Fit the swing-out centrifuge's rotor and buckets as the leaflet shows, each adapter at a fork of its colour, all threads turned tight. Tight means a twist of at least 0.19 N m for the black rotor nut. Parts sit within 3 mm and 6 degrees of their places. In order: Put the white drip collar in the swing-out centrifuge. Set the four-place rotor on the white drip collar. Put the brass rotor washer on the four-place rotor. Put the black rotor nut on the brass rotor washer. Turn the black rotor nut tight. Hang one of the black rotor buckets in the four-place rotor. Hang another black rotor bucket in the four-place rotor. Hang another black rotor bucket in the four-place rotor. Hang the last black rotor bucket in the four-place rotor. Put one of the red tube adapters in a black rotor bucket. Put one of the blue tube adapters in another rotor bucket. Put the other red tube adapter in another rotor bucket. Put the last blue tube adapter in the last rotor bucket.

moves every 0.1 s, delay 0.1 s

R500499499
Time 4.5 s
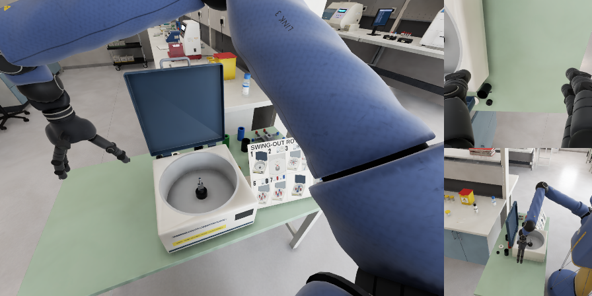C541 R396607346500600499405500469152t500408677i515590678m485590678e501493361 E482541

E508501
E528504
E558508
E590512
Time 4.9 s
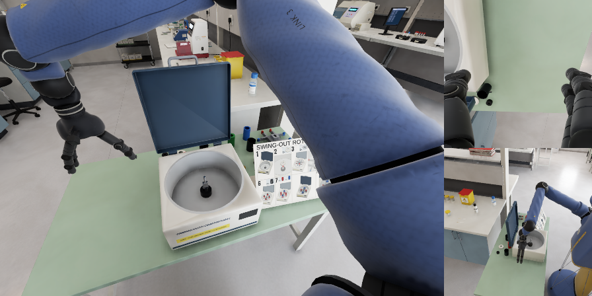C542 R404607353500600499403499475152t500408677i515590678m485590678e510493361 E486541

E618516
E640519
E652521
E655522
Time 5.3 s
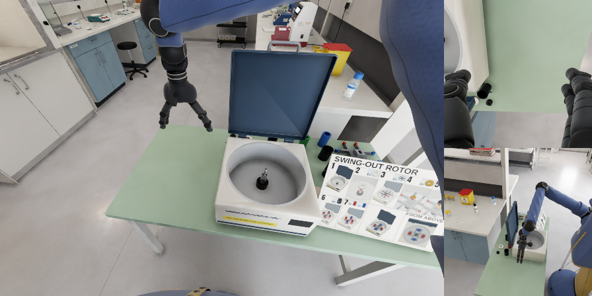C546 R478606385499600500403499525152t500408677i515590678m485590678e575491340 E515545

E647521
E631518
E605515
E573510
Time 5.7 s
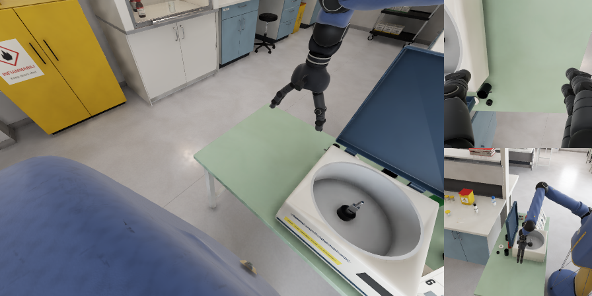C551 R576604370499600500437499577152t500408677i515590678m485590678e627489277 E551550

hold
hold
hold
hold
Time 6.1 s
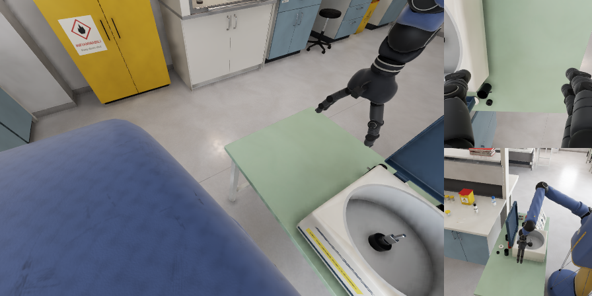C552 R601603354499600500452499588152t500408677i515590678m485590678e634488253 E562552

hold
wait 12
B499503498
B498506495
B497510493
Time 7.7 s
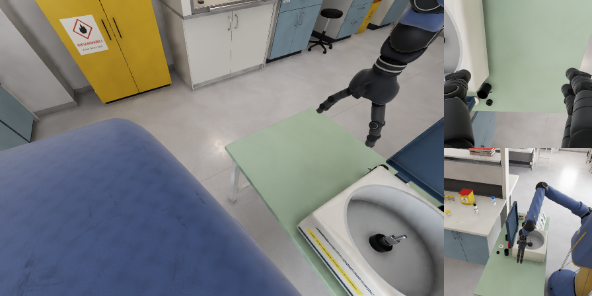C552 R601603354499600500452499588152t500408677i515590678m485590678e634488253 E562552

B495514490
B494517487
B493520485
B492524482
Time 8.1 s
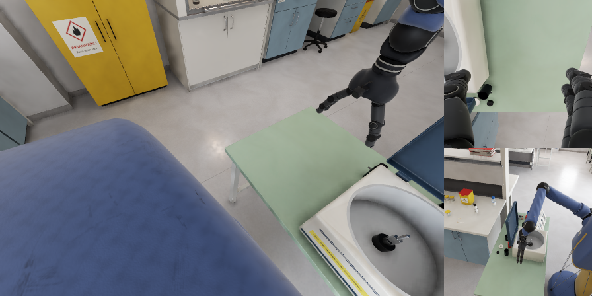C552 R601603354499600500452499588152t500408677i515590678m485590678e634488253 E562552

B491528479
B490531477
B489534474
B488538472
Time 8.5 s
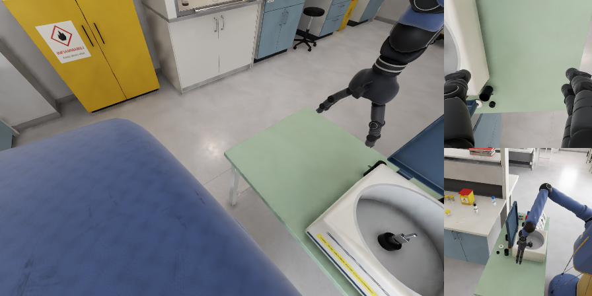C552 R601603354499600500452499588152t500408677i515590678m485590678e634488253 E562552

B487541470
R498499501 B486544467
B485547465
B484550463
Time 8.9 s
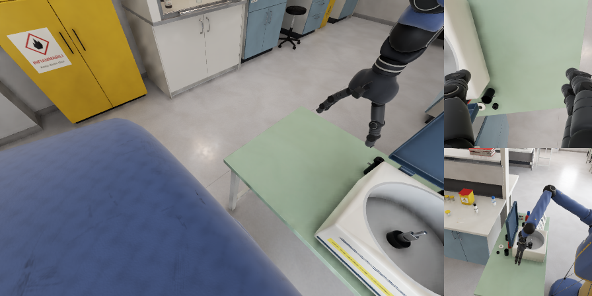C552 R601603354499600500452499588152t500408677i515590678m485590678e634488253 E562552

B484552461
B483554460
B482557458
B482560456
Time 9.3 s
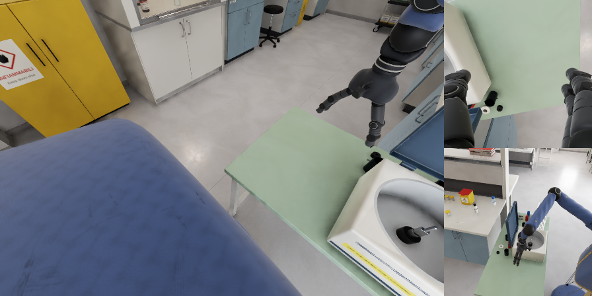C552 R601603354499600500452499588152t500408677i515590678m485590678e634489253 E562552

B482562454
B481563453
B480565452
B480567451
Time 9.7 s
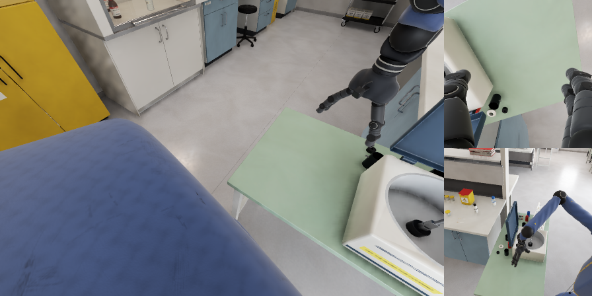C552 R601603354499600500452499588152t500408677i515590678m485590678e634489252 E562552

B480568449
B479569448
B479571448
B479571448
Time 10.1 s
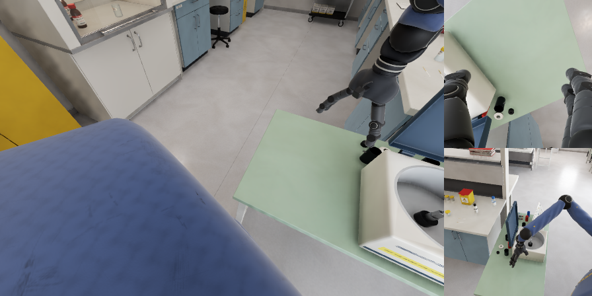C552 R601603354499600500452499588152t500408677i515590678m485590678e634489253 E562552

B479572447
B478573447
B478573446
B479572446
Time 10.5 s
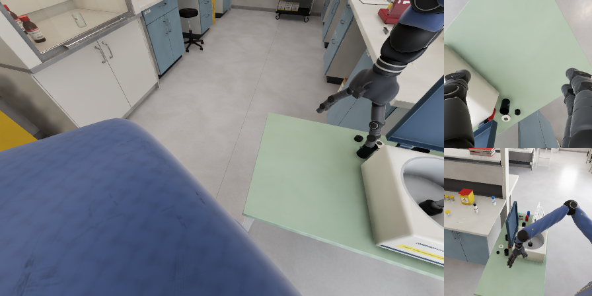C552 R602603354499600500453499588152t500408677i515590678m485590678e634489253 E562552

B479572446
B479572447
B479572447
B479571448
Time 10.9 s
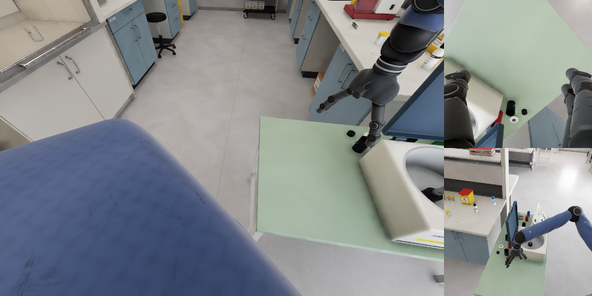C552 R602603354499600500453499588152t500408677i515590678m485590678e634489253 E562552

B479570448
B479569449
B480568450
B480567451
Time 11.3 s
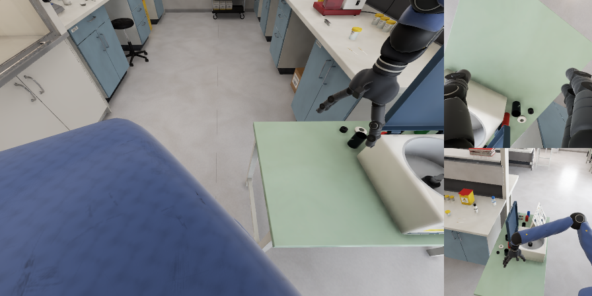C552 R602603354499600500453499588152t500408677i515590678m485590678e635489252 E562552

B480565452
B481563453
B482561455
B482558457
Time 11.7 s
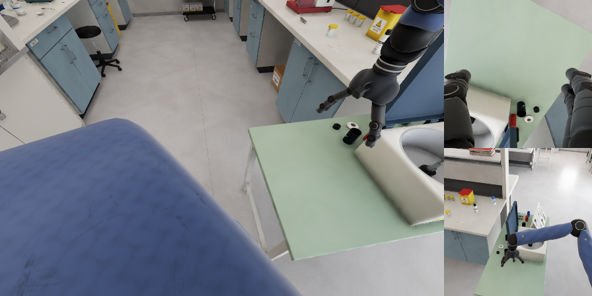C552 R602603354499600500453499588152t500408677i515590678m485590678e635489252 E562552

B483556458
B484554460
B484552462
B484549464
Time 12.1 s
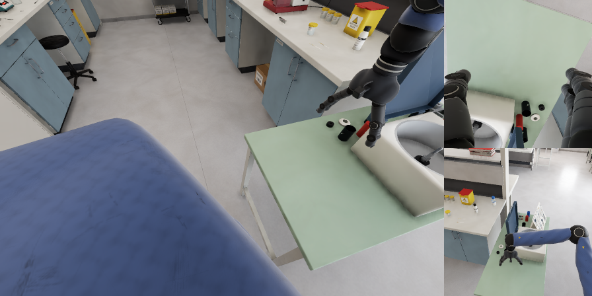C552 R602603354499600500453499588152t500408677i515590678m485590678e635489252 E562552

B485546465
B487543468
B488540470
B488537472
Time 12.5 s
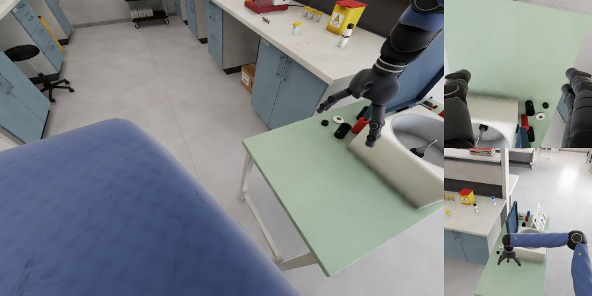C552 R602603354499600500453499588152t500408677i515590678m485590678e635489252 E562552

B489534475
B490530478
B491526480
B492523483
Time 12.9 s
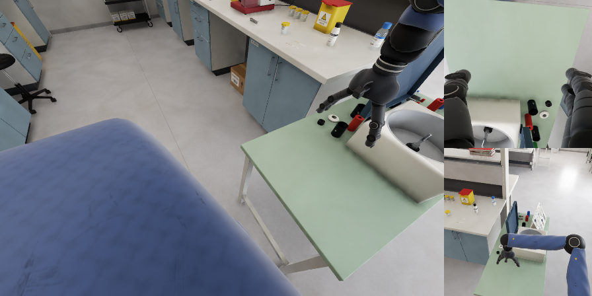C552 R602603354499600500453500588152t500408677i515590678m485590678e635488252 E562552

B494520485
B495517488
B496513491
B497509493
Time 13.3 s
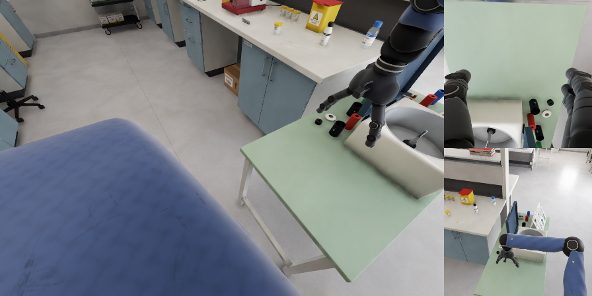C552 R602603354499600500453500588152t500408677i515590678m485590678e634489252 E562552

B498505496
B499502499
B500505500
B501513500
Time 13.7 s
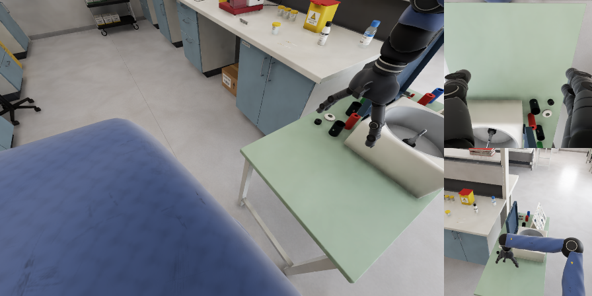C552 R602603354499600500453500588152t500408677i515590678m485590678e634488252 E562552

B502521499
B502529499
B502537499
B502544499
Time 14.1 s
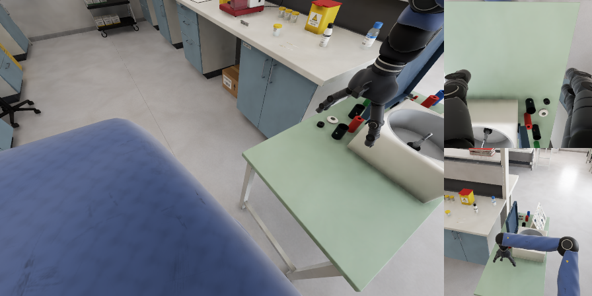C552 R601603354499600500452499588152t500408677i515590678m485590678e633489254 E562552

B503550499
B504555499
B504560499
B503565498
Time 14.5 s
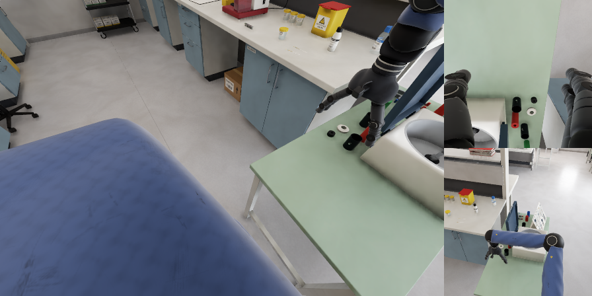C552 R601603354499600500452499588152t500408677i515590678m485590678e634489253 E562552

B504568498
B504569499
B504570499
B504570498
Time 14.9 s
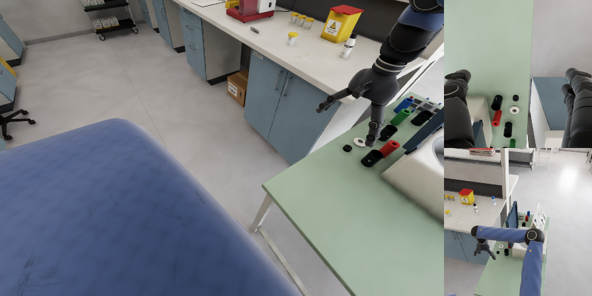C552 R601603354499600500452499588152t500408677i515590678m485590678e634488252 E562552

B504569498
B504568499
B504565499
B503560499
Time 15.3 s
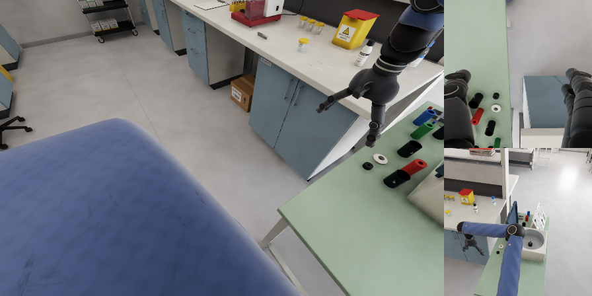C552 R601603354499600500453499588152t500408677i515590678m485590678e634488252 E562552

B503555499
B503549499
B503543499
B502536499
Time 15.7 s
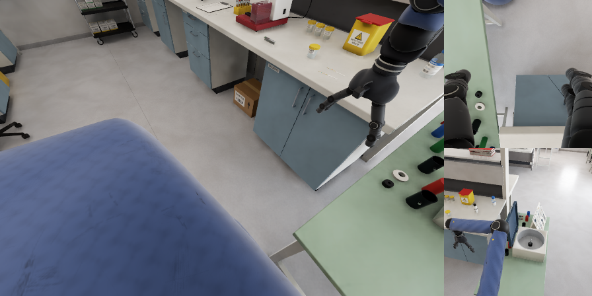C552 R601603354499600500452500588152t500408677i515590678m485590678e634488252 E562552

B501528499
B501520499
B501512500
hold
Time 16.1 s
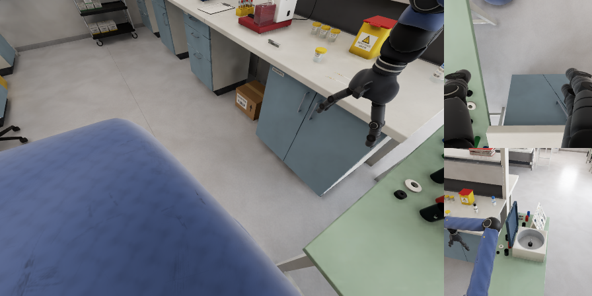C552 R601603353499600500453500588152t500408677i515590678m485590678e635488251 E562552

hold
hold
hold
hold
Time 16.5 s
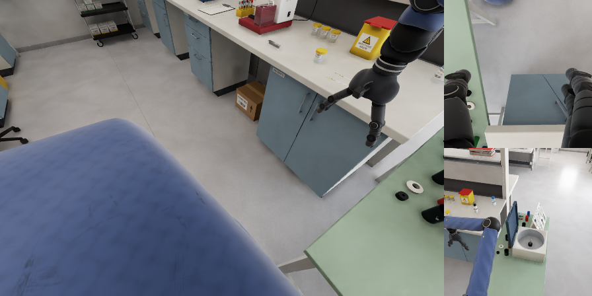C552 R601603354499600500453499588152t500408677i515590678m485590678e634488252 E562552

hold
E491499
E469495
E437490
